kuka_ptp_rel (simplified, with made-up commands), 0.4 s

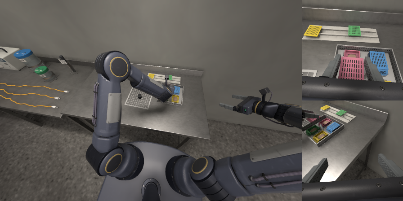R joints 33 16 -12 101 53 59 59, 471 -380 159, 61 55 -57, 67 -74 0, 110. L joints -21 49 10 106 56 -45 125, 586 -5 90, 83 -4 -56, -5 -100 0, 51. Torso joints 493. Base. Camera 43 12 656, 56 11 -82, 19 -98 0

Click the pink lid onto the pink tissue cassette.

R: PTP_REL {A1 -0.01, A2 0.04, A3 0.00, A4 -0.06, A5 -0.01, A6 0.01, A7 0.03}
L: PTP_REL {A1 0.50, A2 1.73, A3 -0.38, A4 -2.16, A5 -1.03, A6 0.38, A7 -0.12}
L: GRIP(40.8)
